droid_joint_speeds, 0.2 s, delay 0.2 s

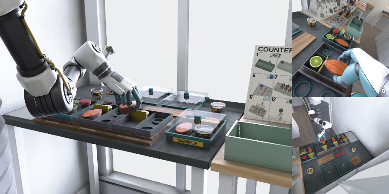R joints 20 11 78 -29 -100 115, 456 -436 93, 24 -12 -96, -47 -88 0, 41, tips 15 18 125, 24 74 126, 6 74 125, -10 41 64, -22 39 58. Torso joints 391. Base. Camera -606 -444 439, 96 -5 -28, -5 -100 -2

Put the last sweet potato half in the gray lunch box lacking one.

[0.01, -0.01, -0.02, 0.00, 0.00, 0.03, 0.72, 0.000, 0.000, 0.000, 0.000, 0.000, 0.000, 0.000, 0.000, 0.000, 0.000, 0.000, 0.000, 0.000, 0.000, 0.000, 0.000, 0.000, 0.000, 0.00]
